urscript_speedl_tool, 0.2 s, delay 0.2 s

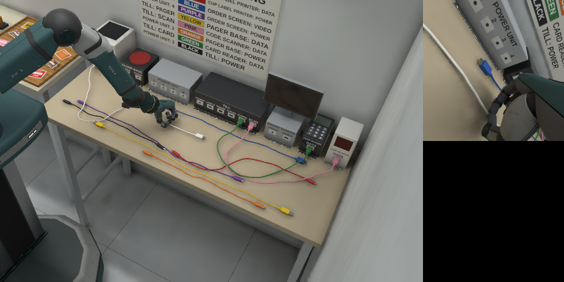R -77 1180 1147, 30 94 -17, 60 -5 80, 0, tips 18 37 107, 20 50 107, 7 45 63. Base. Camera 2039, 5 74 67, 100 -6 0

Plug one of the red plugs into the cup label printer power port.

speedl(in_tool([0.000, 0.000, 0.000, -0.01, 0.01, -0.01]), a=5)
rq_move(255)
set_thumb([0.000, -0.014, 0.012])
set_index([0.002, 0.012, 0.013])
set_middle([0.000, 0.000, 0.005])
set_base([0.000, 0.000, 0.00])
